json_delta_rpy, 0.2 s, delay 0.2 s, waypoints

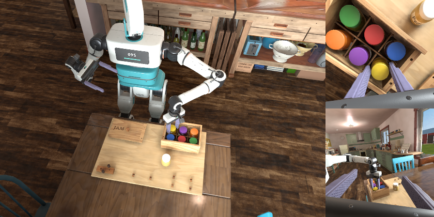R 336 -89 376, 31 95 -7, 92 -31 -25, 128. L 394 300 81, 0 0 -100, 71 -70 0, 54. Base. Camera 1217 353 1325, -61 -9 -79, -17 98 2

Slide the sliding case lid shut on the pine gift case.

{"right": {"position": {"x": 0.2, "y": 0.8, "z": -0.1}}, "left": {"position": {"x": 0.2, "y": -3.8, "z": 27.1}, "rotation": {"roll": 0.0, "pitch": -0.1, "yaw": -0.4}}}
